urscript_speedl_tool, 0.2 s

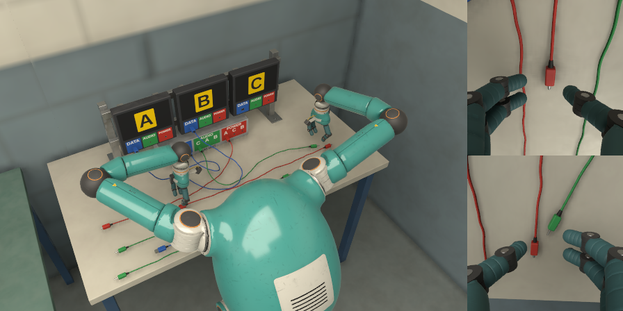R 347 1180 1315, 6 100 7, -60 -2 80, 40, tips 0 -29 145, 12 27 146, -12 28 146. L -220 1213 1004, -10 99 -4, 46 1 -89, 40, tips 0 29 145, 12 -28 146, -12 -28 147. Base. Camera 2087, -1 70 71, 100 2 0

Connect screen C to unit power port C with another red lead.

speedl(in_tool([-0.152, -0.063, 0.105, 0.05, 0.01, 0.52]), a=5) # right
rq_move(176) # right
set_thumb([0.000, 0.000, 0.000]) # right
set_index([0.000, 0.000, 0.000]) # right
set_middle([0.000, 0.000, 0.000]) # right
speedl(in_tool([0.000, 0.000, 0.000, 0.00, 0.00, 0.00]), a=5) # left
rq_move(174) # left
set_thumb([0.000, 0.000, 0.000]) # left
set_index([0.000, 0.000, 0.000]) # left
set_middle([0.000, 0.000, 0.000]) # left
set_base([0.000, 0.000, 0.00])
